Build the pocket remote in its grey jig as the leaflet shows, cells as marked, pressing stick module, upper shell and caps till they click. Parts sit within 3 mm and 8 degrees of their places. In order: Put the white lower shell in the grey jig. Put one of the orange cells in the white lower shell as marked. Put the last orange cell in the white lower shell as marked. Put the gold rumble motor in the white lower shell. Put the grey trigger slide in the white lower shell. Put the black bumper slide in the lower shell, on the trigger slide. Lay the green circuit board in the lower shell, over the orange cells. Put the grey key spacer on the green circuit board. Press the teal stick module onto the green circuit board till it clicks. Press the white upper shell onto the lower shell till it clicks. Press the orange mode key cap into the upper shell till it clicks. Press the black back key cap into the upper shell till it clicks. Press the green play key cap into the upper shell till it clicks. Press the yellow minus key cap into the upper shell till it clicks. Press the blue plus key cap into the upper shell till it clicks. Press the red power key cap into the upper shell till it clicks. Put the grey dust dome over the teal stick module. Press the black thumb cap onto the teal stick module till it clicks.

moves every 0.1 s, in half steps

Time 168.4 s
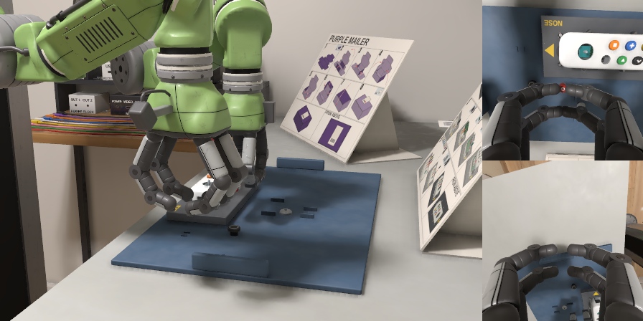C515 R482556408500600501411500545013t519485631i518514630m482514630r482486630e419514448 L498567468501600499534501594006t518511631i518489631m482494629r482506629e451527525

L478468532503580501500
L478474532503580501500
L476486533503580501500
L476498533502578499500
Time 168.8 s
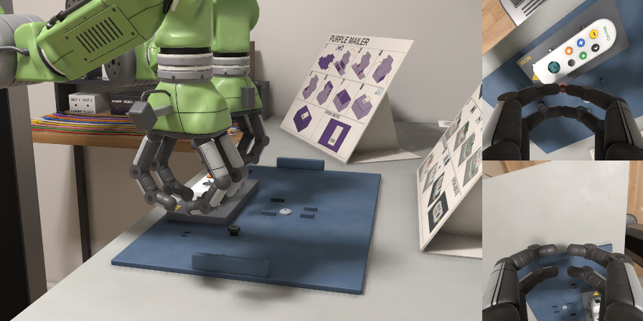C515 R482556408500600501411500545013t519485631i518514630m482514630r482486630e419514448 L493563475501600500581500559006t518511631i518489631m482494629r482506629e446524531

L476506533500576500500
L479508532501572502500
L483510525501558502500
L488512517502540499500
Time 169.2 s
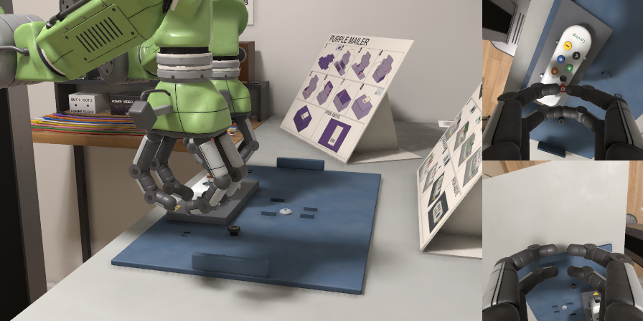C515 R482556408500600501411500545013t519485631i518514630m482514630r482486630e419514448 L489565480500600500599500515006t518511631i518489631m482494629r482506629e442524537

L493510508502520499500t501491494i499513492
L495506504500508500500i499513492
Li499513492
L499502503i499513492
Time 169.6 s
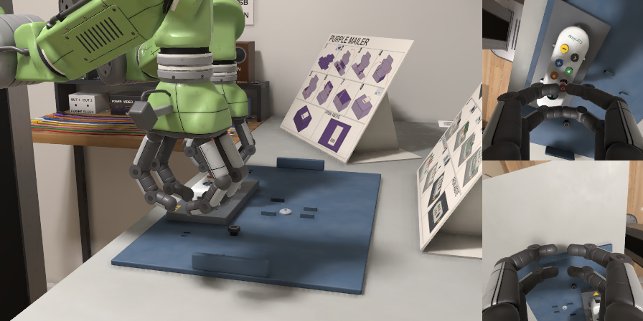C515 R482556408500600501411500545013t519485631i518514630m482514630r482486630e419514448 L488566481500600500600500508006t519511631i518489631m482494629r482506629e441524538

Li499513493
Li499513493
L498498501i499513492
Li499513492
Li499513492
Li499513492
Li499513492
Li499513492
Li499513492
Li499513492
Li499513492
Li499513492
Li499513492
Li499513492
Li499513492
L499500503i499513492
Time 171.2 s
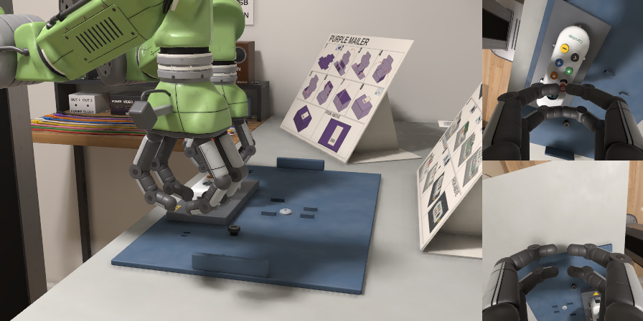C515 R482556408500600501411500545013t519485631i518514630m482514630r482486630e419514448 L488566481500600500600500509006t519511631i518489631m482494629r482506629e441524538

L500504504500502500500i499513492
L502510504i499513492
L501514502500502500500i499513492
L499514503i499513492
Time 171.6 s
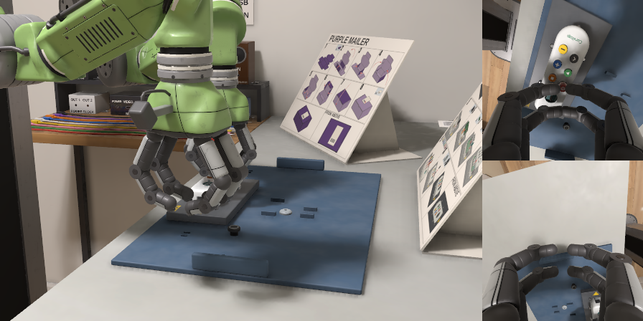C515 R482556408500600501411500545013t519485631i518514630m482514630r482486630e419514448 L489568481500600500600500508006t519511631i518489631m482494629r482506629e441525538

L499512503i499513492
L498510501i499513492
L498510501i499513492
L497512504i499513493
